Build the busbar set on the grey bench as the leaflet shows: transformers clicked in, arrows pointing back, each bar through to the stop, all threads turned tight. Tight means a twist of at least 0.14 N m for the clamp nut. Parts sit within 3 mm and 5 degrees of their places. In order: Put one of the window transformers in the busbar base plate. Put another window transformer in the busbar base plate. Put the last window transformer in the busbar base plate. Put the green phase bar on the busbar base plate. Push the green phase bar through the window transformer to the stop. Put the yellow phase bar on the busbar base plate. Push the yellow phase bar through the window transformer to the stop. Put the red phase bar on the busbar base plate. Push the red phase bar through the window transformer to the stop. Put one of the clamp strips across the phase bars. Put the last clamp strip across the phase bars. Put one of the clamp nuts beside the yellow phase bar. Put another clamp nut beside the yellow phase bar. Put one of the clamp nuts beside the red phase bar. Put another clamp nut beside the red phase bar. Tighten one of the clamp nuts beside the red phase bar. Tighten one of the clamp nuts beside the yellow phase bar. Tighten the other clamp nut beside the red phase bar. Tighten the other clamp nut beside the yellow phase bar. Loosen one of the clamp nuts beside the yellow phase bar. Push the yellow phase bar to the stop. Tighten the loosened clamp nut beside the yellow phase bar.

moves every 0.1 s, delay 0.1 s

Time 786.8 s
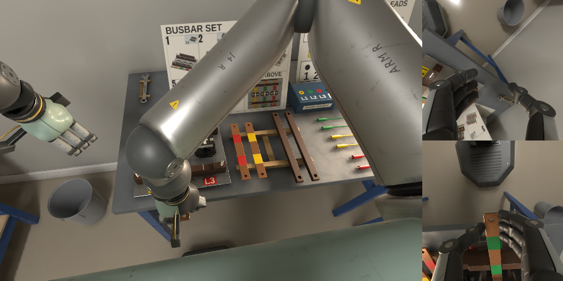C556 R480636292500600504401501485022t500478645i523517647m500518647r477518647e529528329 L412606331491594532426472562054t500537645i523465647m500465647r477465647e362526266 E491556

Rt500513496i500495498m500495498r500495498
Rt500516494i500493497m500493497r500493497
R501499500
R500500505501500501500i500492497m500492497r500492497
R499500511
R498499515501500501500r500492498
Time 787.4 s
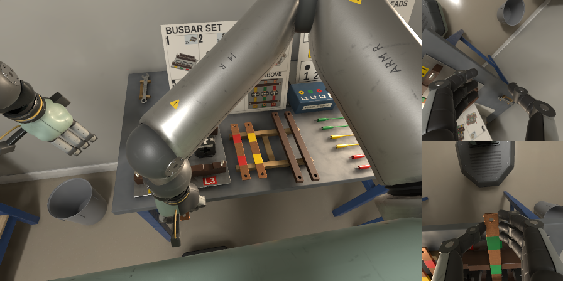C556 R479636293500600505401501485020t500480644i523517646m500517646r477517646e530528330 L412606331491594532426472562054t500537645i523465647m500465647r477465647e362526266 E491556

R498499519
R498499520
R498499519
R498499518
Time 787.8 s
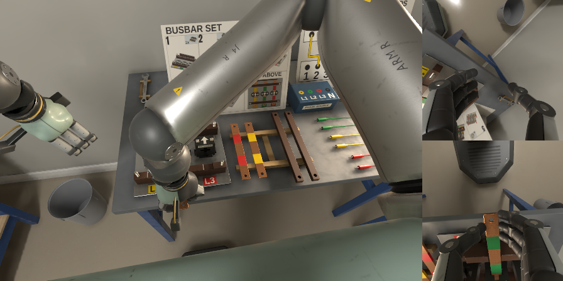C556 R478636301499600505401500485020t500480644i523517646m500517646r477517647e534528331 L412606331491594532426472562054t500537645i523465647m500465647r477465647e362526266 E491556

R498498518
R498498516
R499499513e501497499
R500499507
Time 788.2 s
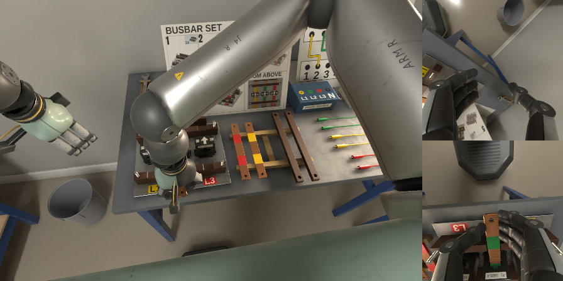C556 R477635309499600505401500485020t500480644i523517646m500517646r477517647e536527331 L412606331491594532426472562054t500537645i523465647m500465647r477465647e362526266 E491556

R500499502
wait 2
Rt500511497i500494499m500494499r500494498
Rt500504499i500498499m500498499r500498499
Rt500499500i500501500m500501500r500501500
R501500499
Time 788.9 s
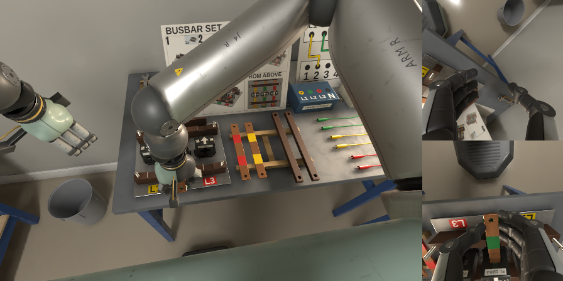C556 R477635310499600505401500485023t500478645i523518646m500518647r477518647e537527331 L412606331491594532426472562054t500537645i523465647m500465647r477465647e362526266 E491556

Rt500499500i500501500m500501500r500501500
Ri500501500m500501500r500501500
Rt500497500i500503500m500503500r500504500
Rt500495500i500506500m500506500r500508500
Rt500495500r500509500
Rt500498500
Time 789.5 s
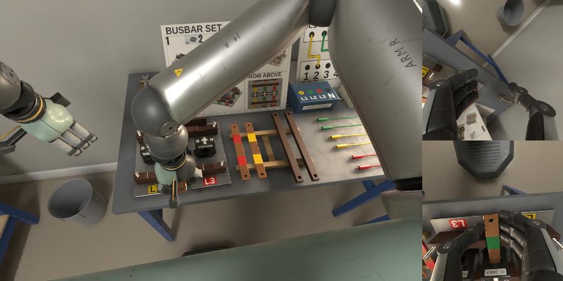C556 R477635310499600505401500485029t500475645i523521646m500521647r477522647e536527331 L412606331491594532426472562054t500537645i523465647m500465647r477465647e362526265 E491556

R501499497501500500500r500504499
R503500487503500500500
R506501477506500501500r500499500
R507501470507500501500r500498500
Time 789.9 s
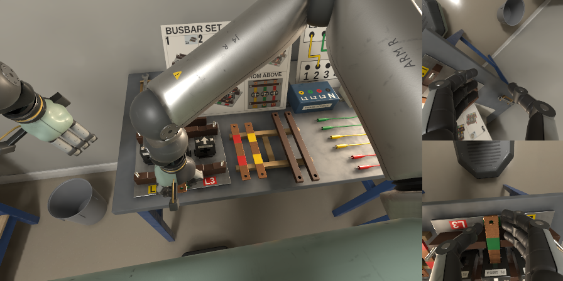C556 R477635308499600507401500485034t500473645i523525647m500525647r477528646e535527330 L412606331491594532426472562054t500537645i523465647m500465647r477465647e362526265 E491556

R507501469508500501500r500497500
R509501472507499501500r500498500
R512501478505499500500
R516500490503500500500
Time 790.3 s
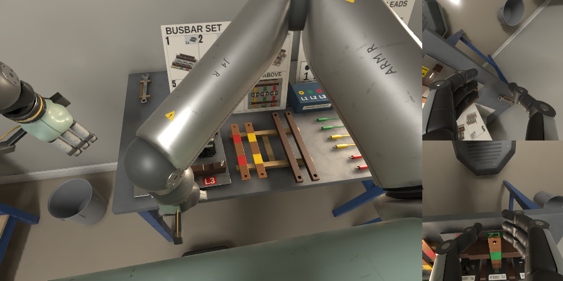C556 R480636296497598518401500484034t500473645i523525647m500525647r477526646e525526327 L412606331491594532426472562054t500537645i523465647m500465647r477465647e362526266 E491556

R518500500
R512500507e512497504
R505500511
R500499513
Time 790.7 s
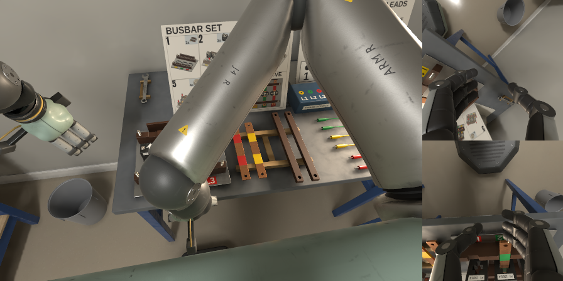C556 R485636295497598521401501484034t500473645i523525647m500525647r477525646e525526327 L412606331491594532426472562054t500537645i523465647m500465647r477465647e362526266 E491556

R498499514
R498499514
R499499513
R499500512r500500501
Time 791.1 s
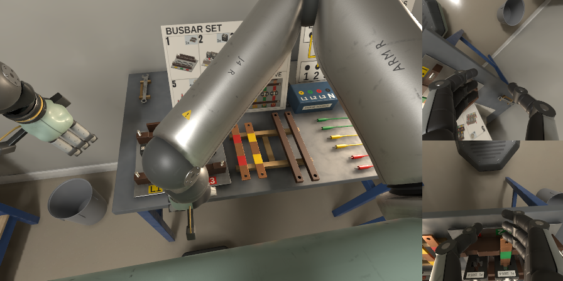C556 R485636302498598521401501484034t500473645i523525647m500525647r477525646e531525329 L412606331491594532426472562054t500537645i523465647m500465647r477465647e362526266 E491556

R499500511
R500499507
hold
hold
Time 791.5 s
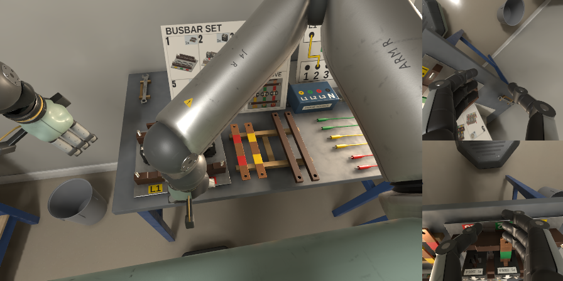C556 R484636306498598520401501484034t500473645i523525647m500525647r477525647e533526330 L412606331491594532426472562054t500537645i523465647m500465647r477465647e362526266 E491556

R502499492t500501500i500499500m500499500r500499500
R504497487t500503499m500498499r500498499
R511490494499500500500t500501500m500499500r500499500
R519482507498501501500
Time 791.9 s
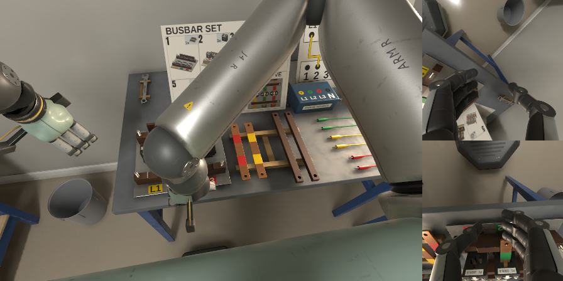C556 R485636303498598521401501484033t500474645i523524646m500524646r477524647e531525329 L412606331491594532426472562054t500537645i523465647m500465647r477465647e362526265 E491556

R529477519496501501500e556482504
R537477526495500501500
R540481531495500501500
R541487533495501501500
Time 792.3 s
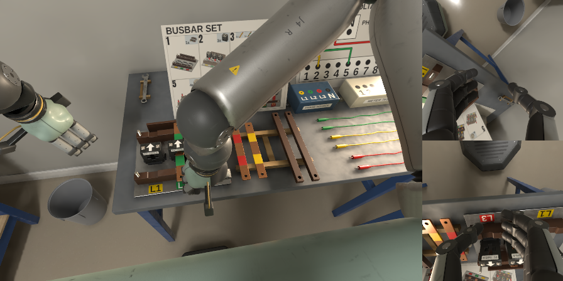C556 R496627310497599516401499485032t500474645i523524646m500524647r477524647e553519330 L412606331491594532426472562054t500537645i523465647m500465647r477465647e362526266 E491556

R542492534495501500500
R542494534495501500500e560504485
R542498534496501501500e554505482
R542504533496500501500
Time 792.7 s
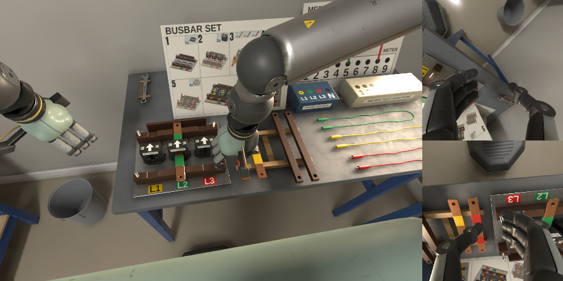C556 R514623324496600508401497486032t500474645i523524646m500524647r477524647e583520325 L412606331491594532426472562054t500537645i523465647m500465647r477465647e361526265 E491556

R537513530496500500500
R531519525496500500500
R522518517497500500500
R514513510
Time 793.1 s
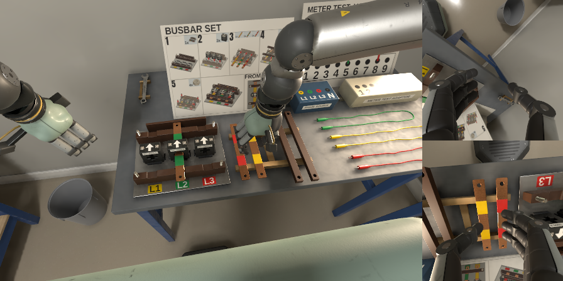C556 R529628338494600501401494487032t500474645i523524646m500524647r477524647e599526320 L412606331491594532427472562054t500537645i523465647m500465647r477465647e361526265 E491556

R506506504
R502501500
hold
hold
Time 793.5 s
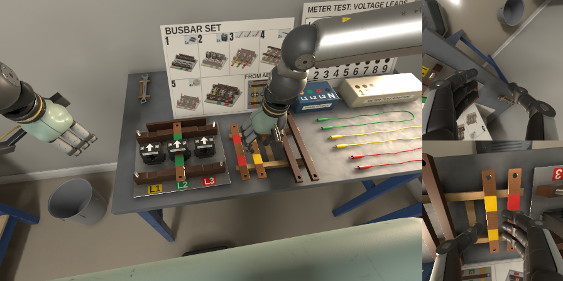C556 R533632340494600499401494487032t500474645i523524646m500524647r477524647e601528319 L412606331491594532427472562054t500537645i523465647m500465647r477465647e361526265 E491556

hold
hold
R499499499
hold
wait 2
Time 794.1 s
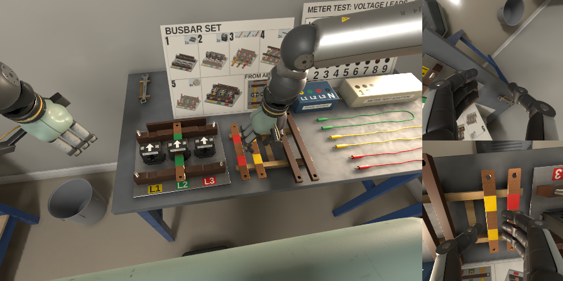C556 R533632340494600500401494487032t500474645i523524646m500524647r477524647e601528319 L412606331491594532426472562054t500537645i523465647m500465647r477465647e361526265 E491556

R500508499500501500500
R500516499
R501518499
R501515499e496506504
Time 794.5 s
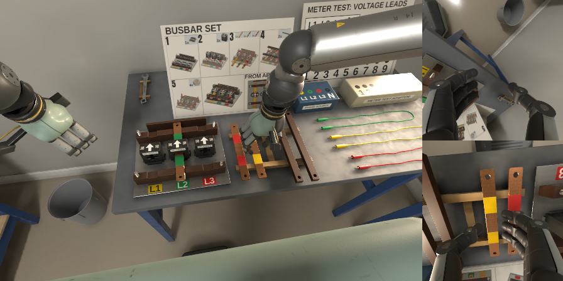C556 R533635340495600499401495488032t500474645i523524646m500524647r477524647e600530320 L412606331491594532427472562054t500537645i523465647m500465647r477465647e361526265 E491556

R500512499
R500510499
R500506499
hold
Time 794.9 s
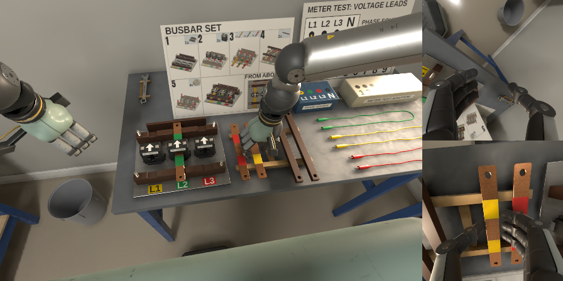C556 R533641340495600500401495488032t500474645i523524646m500524647r477524647e599533322 L412606331491594532427472562054t500537645i523465647m500465647r477465647e361526265 E491556

hold
Rt500502500i500499500m500498500r500497500
Rt500505500i500495500m500495500r500494500
hold
Rt500505500i500495500m500495500r500494500
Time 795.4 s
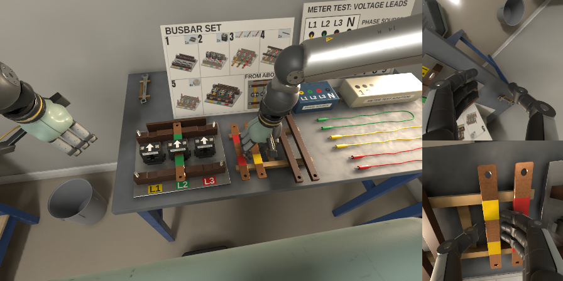C556 R533642340494600500401494488027t500477645i523521646m500521647r477520647e599533322 L412606331491594532426472562054t500537645i523465647m500465647r477465647e361526265 E491556

Rt500505500i500495500m500495500r500494499
Rt500499500i500495500m500495500r500499499
Rt500503499i500499500m500499500r500497499
Rt500511496i500496498m500496498r500494498
Rt500518493i500494497m500493497r500491497
Rt500519492i500492497m500492497r500490497
Rm500491497
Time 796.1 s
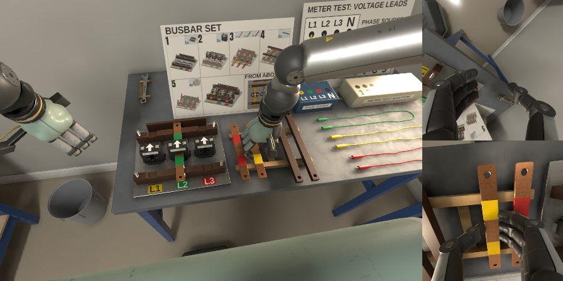C556 R533642340494600500401494488020t500480644i523518646m500517646r477517647e599533322 L412606331491594532426472562054t500537645i523465647m500465647r477465647e361526265 E491556

Rt500518493
R500497499i500491497
R499488498
R496477495
R485471486
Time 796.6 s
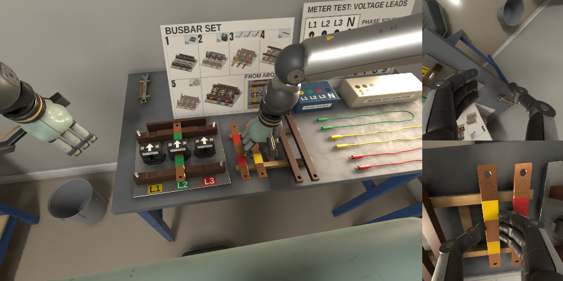C556 R533640340494600500401494488020t500480644i523518646m500517647r477517647e599532321 L412606331491594532427472562054t500537645i523465647m500465647r477465647e361526265 E491556

R474468477500499500500
R466466472e476477506
R464466470e471475506
R462469469e467478507
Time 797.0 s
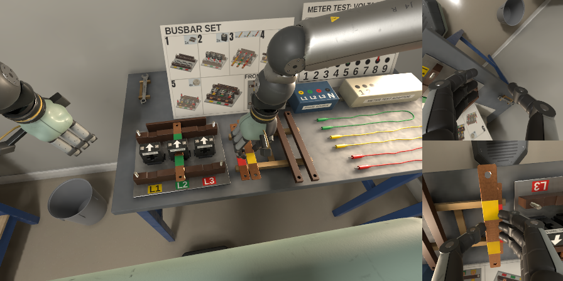C556 R523627332494600500401494487020t500480644i523518646m500517647r477517647e594524322 L412606331491594532427472562054t500537645i523465647m500465647r477465647e361526265 E491556

R461473468499499500500e464481507
R459482467e458485508
R457491466e452491509
R455499467e446497510
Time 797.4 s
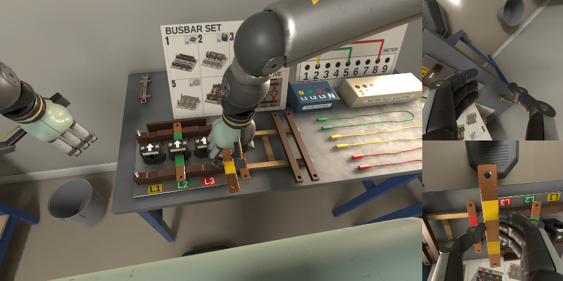C556 R506616319495600499401495486020t500480644i523518646m500517647r477517647e578515325 L412606331491594532426472562054t500537645i523465647m500465647r477465647e361526265 E491556

R453505468500499501500e442501508
R451507472e441505505
R450507478500499500500e441506500
R448507485e443508496
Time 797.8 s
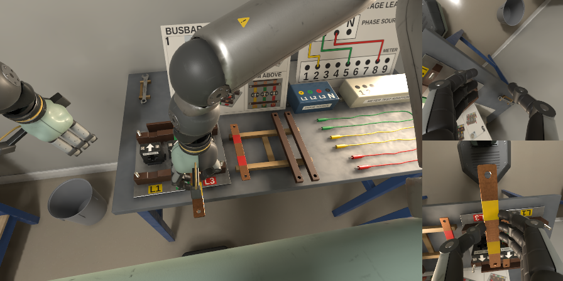C556 R485618306495600499401495485020t500480644i523518646m500517647r477517647e552515329 L412606331491594532426472562054t500537645i523465647m500465647r477465647e362526265 E491556

R449509490500499501500e449511494
R457518492e457516495
R469527494e464521496
R483527496e478520499
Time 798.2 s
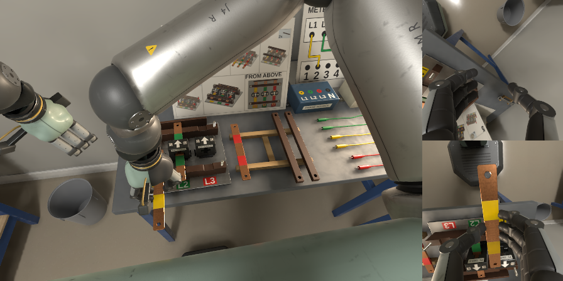C556 R462625300495600499401495484020t500480644i523518646m500517647r477517647e526522326 L412606331491594532426472562054t500537645i523465647m500465647r477465647e362526266 E491556

R495521498e490515501
R501511499e496508501
hold
hold
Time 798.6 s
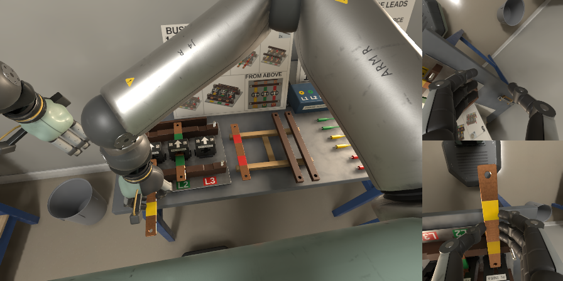C556 R458633300494600499401494484020t500480644i523518646m500517647r477517647e523526326 L412606331491594532426472562054t500537645i523465647m500465647r477465647e362526266 E491556

hold
hold
hold
hold
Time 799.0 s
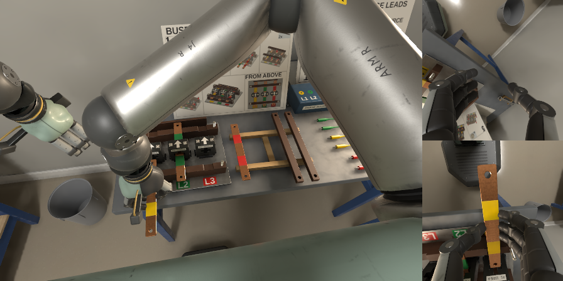C556 R458633300494600499401494484020t500480644i523518646m500517647r477517647e523526326 L412606331491594532426472562054t500537645i523465647m500465647r477465647e362526266 E491556

R502499499
hold
R502498499
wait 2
R501503502501500500500
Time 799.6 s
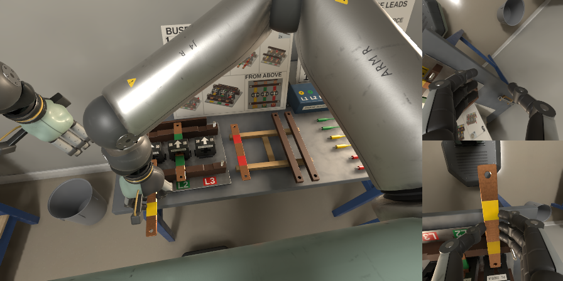C556 R459633300494600499401494484020t500480644i523518646m500517647r477517647e523526327 L412606331491594532426472562054t500537645i523465647m500465647r477465647e362526266 E491556

R500506506503500500500
R500505509
R499502511
R499500512
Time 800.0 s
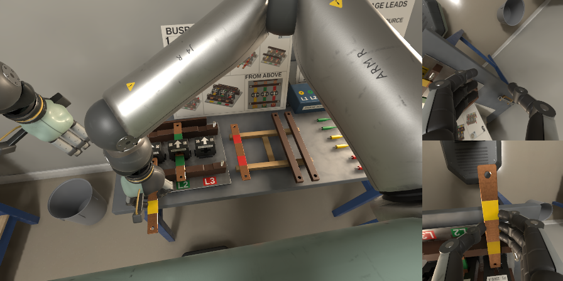C556 R458635302494600502401495484020t500480644i523518646m500517647r477517647e522527327 L412606331491594532426472562054t500537645i523465647m500465647r477465647e362526266 E491556

R499499511
hold
R501499501
hold
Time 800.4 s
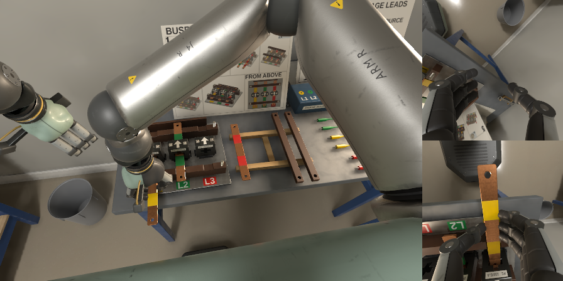C556 R457636307494600502401495484020t500480644i523518646m500517647r477517647e523528327 L412606331491594532426472562054t500537645i523465647m500465647r477465647e362526265 E491556

hold
Rt500513496i500493498m500493498r500492498
Rt500504499i500498499m500498499r500497499
Rt500499500i500501500m500501500r500501500
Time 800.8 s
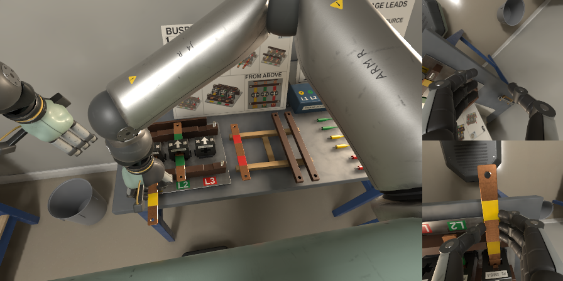C556 R458636307494600502401495484020t500479645i523518646m500517647r477517647e523528327 L412606331491594532426472562054t500537645i523465647m500465647r477465647e362526266 E491556

hold
Ri500501500m500501500r500501500
Rt500500499i500501500m500501500r500501500
Rt500498500i500503500m500503500r500503500
Rt500496500i500504500m500504500r500504500
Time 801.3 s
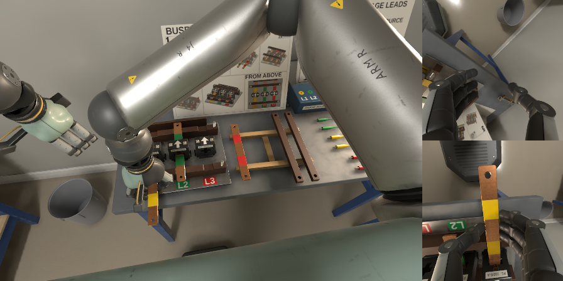C556 R458636307494600502401495484024t500478645i523520647m500520647r477519647e523528327 L412606331491594532426472562054t500537645i523465647m500465647r477465647e362526266 E491556

Rt500496500
Rt500498500i500503500m500503500r500504500
Rr500503499
hold
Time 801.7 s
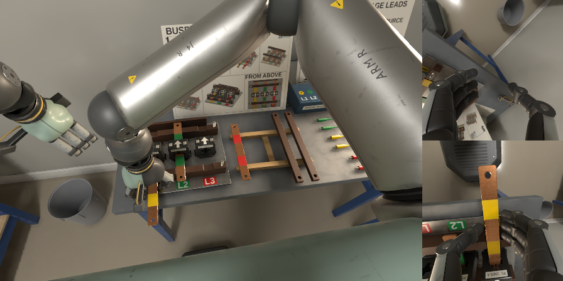C556 R458636307494600502401495484032t500474645i523524647m500523647r477524647e523528327 L412606331491594532426472562054t500537645i523465647m500465647r477465647e362526266 E491556

R502500497
R503500486501500499500
R505500475501500498500
R505500468501500497500e484497492
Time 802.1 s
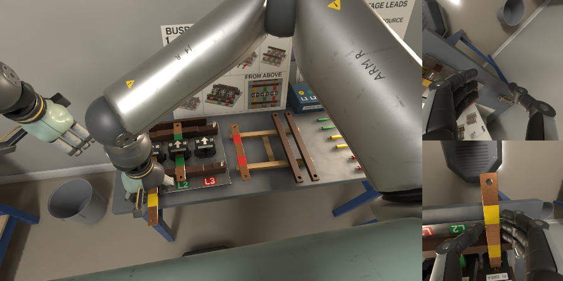C556 R458636303495600502401496484032t500474645i523524647m500524647r477525646e522528326 L412606331491594532426472562054t500537645i523465647m500465647r477465647e362526265 E491556

R506501467501500497500
R505501472501500498500r500499500
R504500480501500498500
R503499489
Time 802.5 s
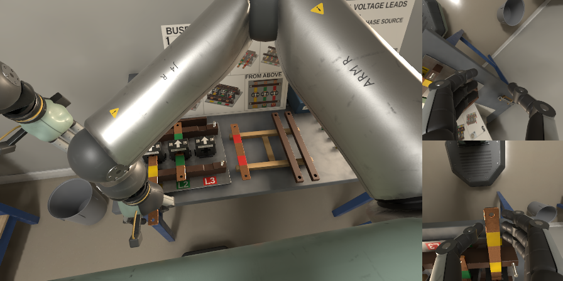C556 R460636291499600504401500484032t500474645i523524647m500524647r477525646e516527324 L412606331491594532426472562054t500537645i523465647m500465647r477465647e362526266 E491556

R502499496
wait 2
Rt500501500i500498500m500498500r500499500
Rt500504500i500495500m500494500r500495500
hold
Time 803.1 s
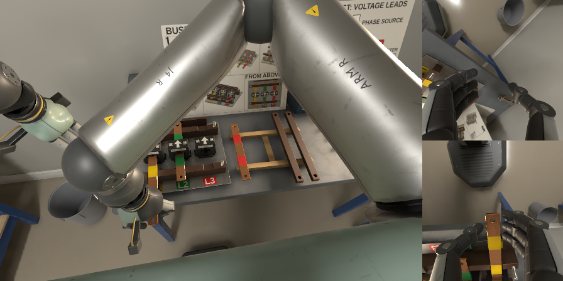C556 R460636289500600504401501484031t500475645i523523647m500523647r477524646e513528322 L412606331491594532426472562054t500537645i523465647m500465647r477465647e362526266 E491556

Rt500504500i500495500m500494500r500495500
Rt500504500i500495500m500494500r500495500
Rt500502500i500495500m500499499r500495500
Rt500499500i500495500m500500499r500500501
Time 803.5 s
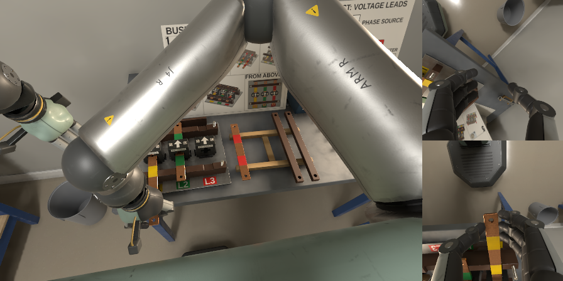C556 R460636289500600504401501484022t500478645i523518647m500518647r477518647e514528322 L412606331491594532426472562054t500537645i523465647m500465647r477465647e362526266 E491556

Rt500504499i500499499m500496499r500499499
Rt500510496i500497498m500493498r500496498
Rt500516494i500495497m500491497r500493497
R501500500i500493498
R500500505501500501500t500515495m500491497
R499500511
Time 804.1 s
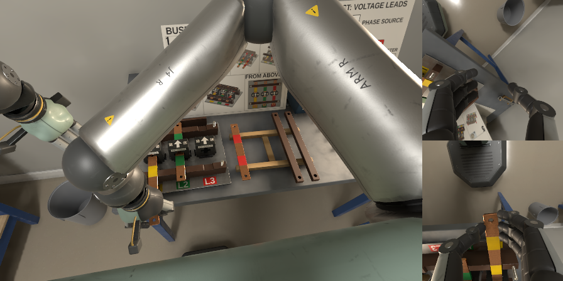C556 R460636290500600504401501484020t500479644i523517646m500517646r477517646e514528322 L412606331491594532426472562054t500537645i523465647m500465647r477465647e362526266 E491556

R498499516
R498499519501500500500
R498499519
R498499519
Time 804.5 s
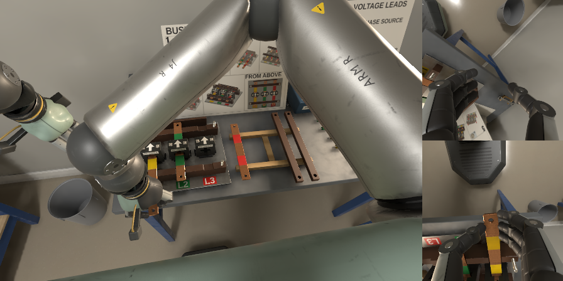C556 R459636296499600505401500483020t500479644i523517646m500517646r477517646e516527324 L412606331491594532426472562054t500537645i523465647m500465647r477465647e362526266 E491556

R498499518
R498499517
R499499515e502497500
R499499513
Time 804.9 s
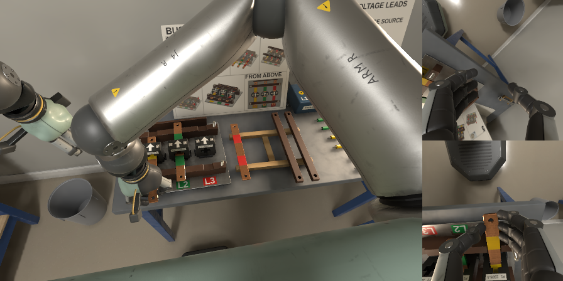C556 R458636305500600505401500483020t500479644i523516646m500517646r477517646e518527325 L412606331491594532426472562054t500537645i523465647m500465647r477465647e362526266 E491556

R500499508
hold
hold
hold
Rt500507498i500497499m500495499r500497499
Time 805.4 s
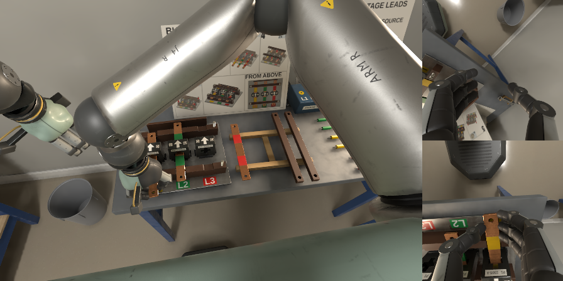C556 R458635307499600505401500484021t500478645i523517646m500517647r477518646e519526325 L412606331491594532426472562054t500537645i523465647m500465647r477465647e362526266 E491556

Rt500499500i500499500m500499500r500499500
Ri500501500m500501500r500501500
hold
Rt500500499i500501500m500501500r500501500
Rt500499500i500502500m500501500r500501500
Rt500495500i500506500m500505500r500505500
Rt500494500i500507500m500507500r500505500
Rt500496500i500505500m500505500
Rt500499500r500503500
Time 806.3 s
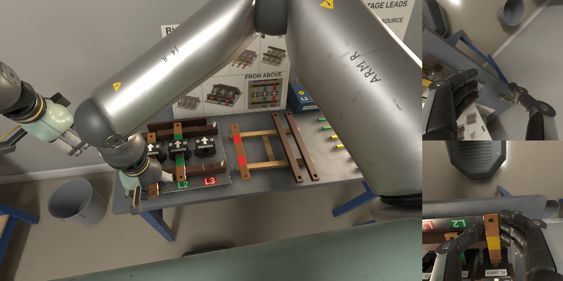C556 R458636307499600505401500484031t500474645i523522647m500522647r477522646e519526325 L412606331491594532426472562054t500537645i523465647m500465647r477465647e362526266 E491556

R502500493502500501500
R504500481505500501500r500501500
R505500472507500501500
R506501469507501501500
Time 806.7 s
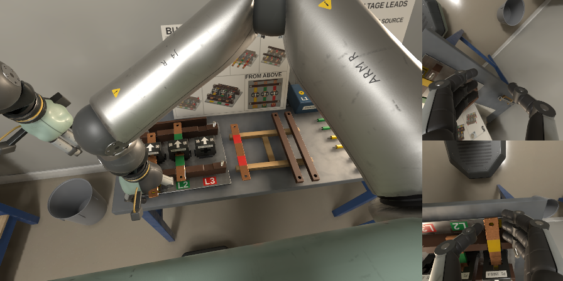C556 R458636303499600509401500484034t500473645i523525647m500525647r477525647e517526323 L412606331491594532426472562054t500537645i523465647m500465647r477465647e362526265 E491556

R507501471507501501500
R510500475506500501500
R514500484504500500500e490496492
R518500495502500500500
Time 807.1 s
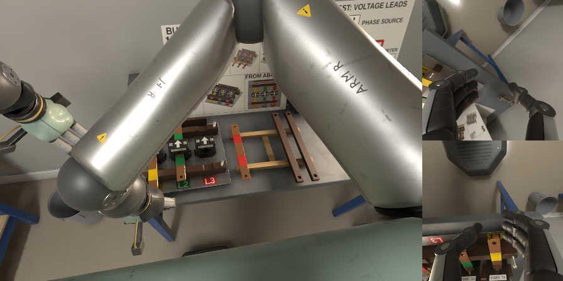C556 R461636292497598519401500484034t500473645i523525647m500525647r477525647e509526319 L412606331491594532426472562054t500537645i523465647m500465647r477465647e362526266 E491556

R515500504
R508499510
R502499513
R499499513
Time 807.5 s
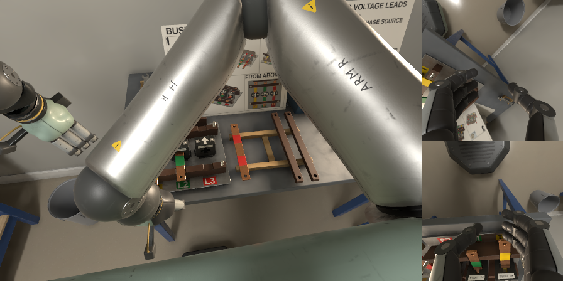C556 R466636293497598521401500484034t500473645i523525647m500525647r477525647e511524320 L412606331491594532427472562054t500537645i523465647m500465647r477465647e362526266 E491556

R498500513
R498500514
R499499513
R499499512
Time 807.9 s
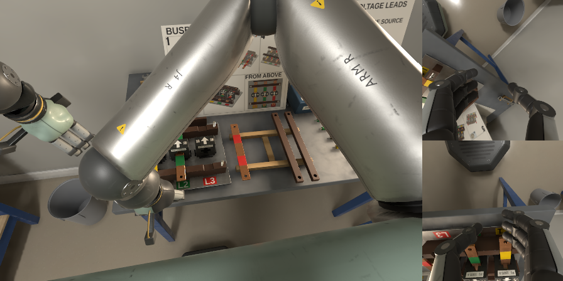C556 R465636299497598521401501484034t500473645i523525647m500525647r477525646e514525322 L412606331491594532426472562054t500537645i523465647m500465647r477465647e362526266 E491556

R499500509
hold
R501499500
hold
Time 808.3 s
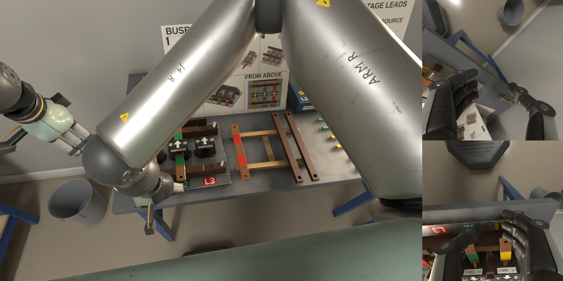C556 R464637303497598520401501484034t500473645i523525647m500525647r477525646e516525323 L412606331491594532426472562054t500537645i523465647m500465647r477465647e362526266 E491556

hold
R497499498500497499500
R493499496501492499500
R489499497501488498500
R488499499500486498500e492496493
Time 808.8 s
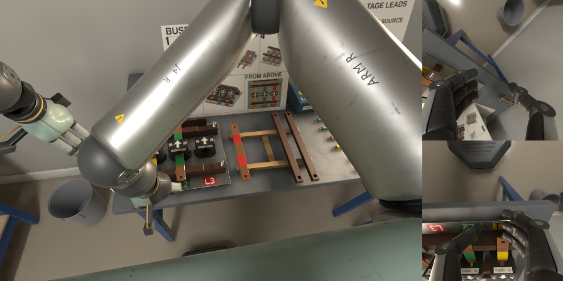C556 R462636302497598521403502476034t500473645i523525647m500525647r477525646e513524321 L412606331491594532426472562054t500537645i523465647m500465647r477465647e362526266 E491556

R491499506500487498500
R494499512501490498500
R497499513501492499500
R498499512500494499500
